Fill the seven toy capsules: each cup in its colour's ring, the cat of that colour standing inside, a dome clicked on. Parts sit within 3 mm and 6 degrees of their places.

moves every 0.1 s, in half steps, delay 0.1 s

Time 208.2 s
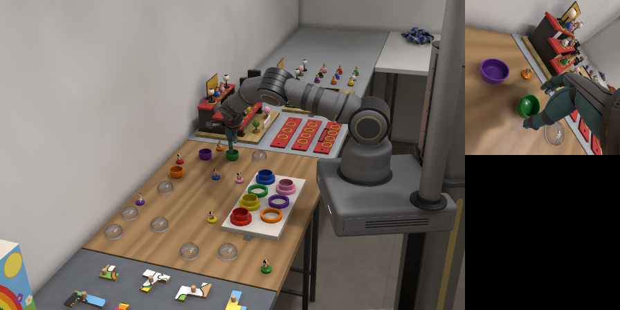C528 R496722685500600500507500600066t513500605i517579606m503579605e528635599

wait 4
R500516500t500504500i500496500m500495500
R498532500500498500500t500510500i500490500m500489500
R498542500t500511500i500490500m500488500
R500534500t500510500i500490500m500490500
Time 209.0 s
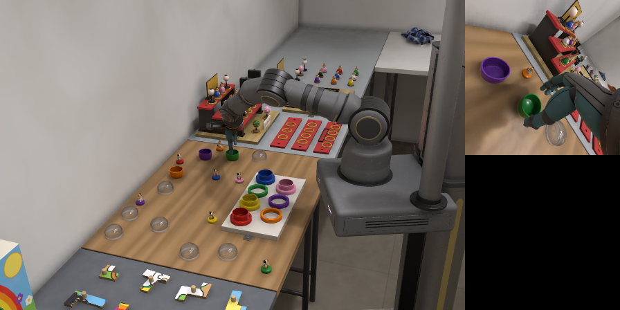C528 R496724686500600500507500600058t513504605i517575606m503574605e528637600

R500520500t500503500i500496500
Rt500498500i500496500m501500500
Rt500504499i500498499m501499499
Rt501510499i500495499m500498499
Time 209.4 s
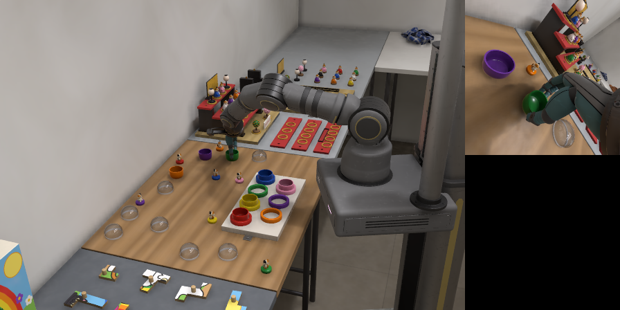C528 R496729686500600500506500600045t513509605i517567606m503566606e528640601

Rt501515498i500493499m500495499
hold
Rt500514498i500491499m500493499
Ri500490499
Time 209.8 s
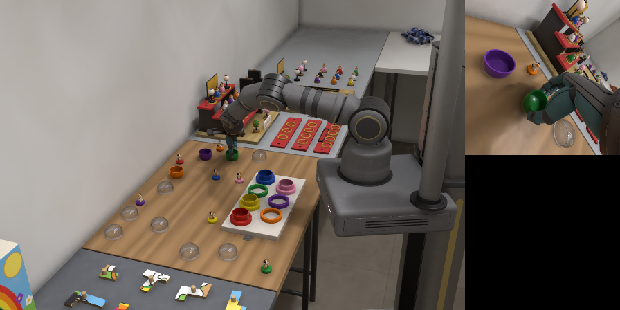C528 R496729686500600500506500600042t513512604i518567605m503566605e528640601

hold
hold
R500476498500502500500
R501452494
R507426475500506498500
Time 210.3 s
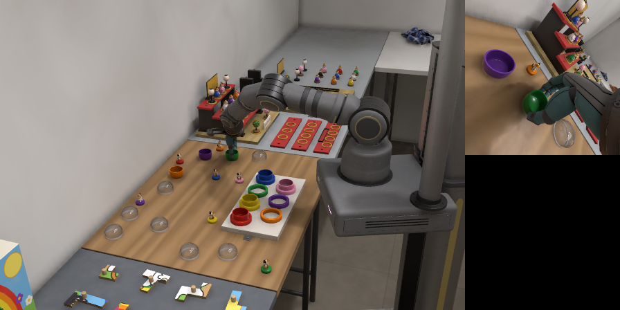C528 R496728686500600500506500600042t513511604i518566605m503565605e528639601

R514420450500508498500
R525436416500512498500
R534462389500514500500
R539486370500514500500
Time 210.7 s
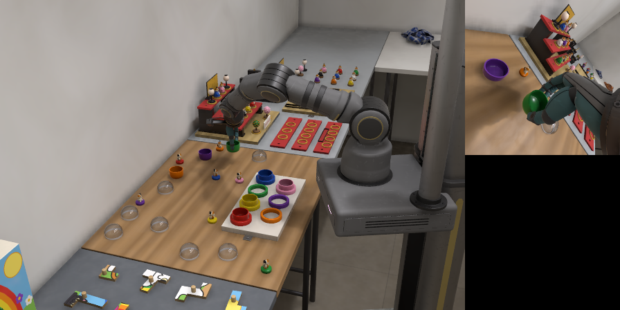C528 R497716679500600500510500599042t513511604i518566605m503565605e528629592

R541496364500514500500
R542500361500514498500
R542500361500516498500
R542500361500516498500
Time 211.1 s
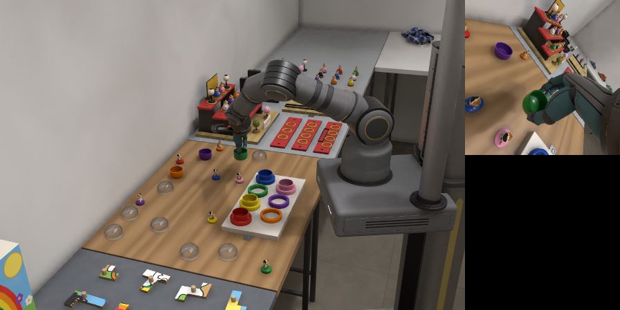C528 R504714657500600500518500598042t513511604i518566605m503565605e530621573

R542500363500514498500
R541504368500514500500
R538510378500512500500
R530522403500512498500
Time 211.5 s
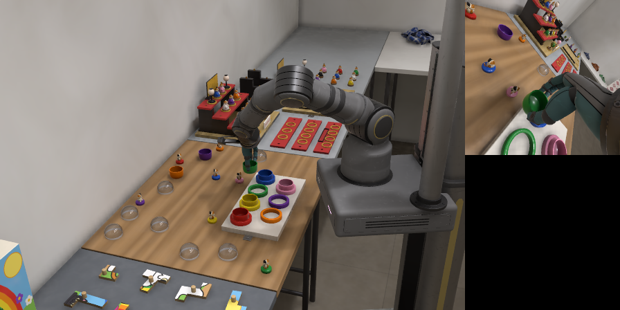C528 R511714634500600500526500597041t513511604i518566605m503565605e537618554

R521532433500510498500
R511528464
hold
R501506496
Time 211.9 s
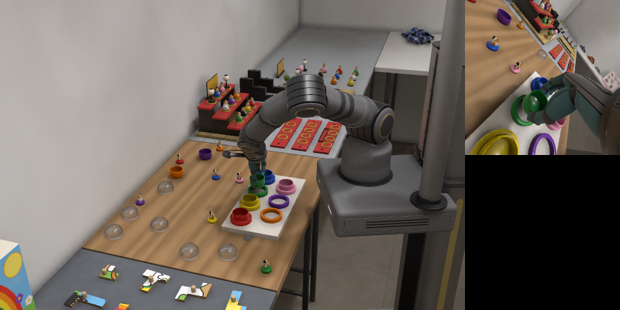C528 R516718620500600501532499595041t513511604i518566605m503565605e541620544

hold
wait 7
R498500500
hold
hold
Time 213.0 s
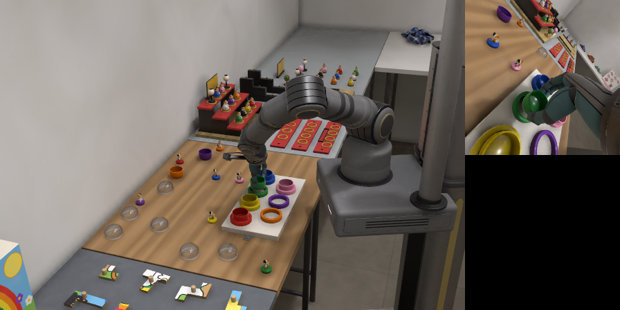C528 R516719619500600501532499595041t513511604i518566605m503565605e541621543

hold
R496512503494500489500
R495522505491500479500
R493522505t502514498i499491499m501494499
R493514505497500492500
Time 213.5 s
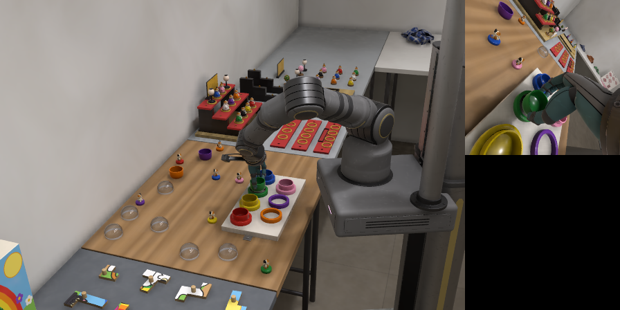C528 R515721619505600498532500595041t513511604i518566605m503565605e539622545

R498508502503500510500
R504508499507500519500
R506510497507500519500
R504510499
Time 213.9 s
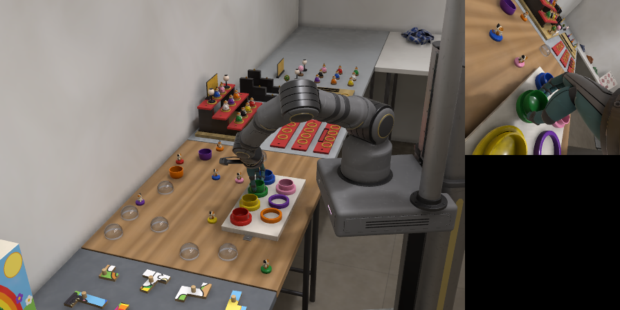C528 R515723620505600499532500595042t513511604i517566605m504565605e538624545

R500508500501500504500
hold
hold
R498500500t500511499i500493499m500495499
